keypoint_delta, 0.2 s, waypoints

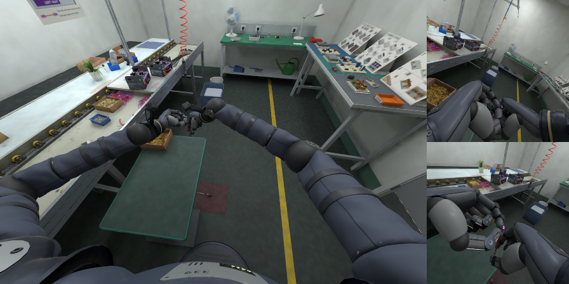R -112 477 486, -39 90 -18, -33 4 94, 7, tips 15 31 124, 15 62 125, 6 44 74, -10 40 66, -21 39 59. L -117 404 491, 83 44 35, 39 0 -92, 0, tips 18 -36 107, 19 -53 108, 7 -44 67, -10 -42 60, -21 -40 54. Base. Head 6 49. Camera 744, 0 75 66, 100 0 0

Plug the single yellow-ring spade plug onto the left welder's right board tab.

R501499499500501497497501506t500500500i500501500m500500500r500500499l501500499 L500499499501502497497503505t500496499i501504498m500500500r500500500l500500500 B500500500 E502500
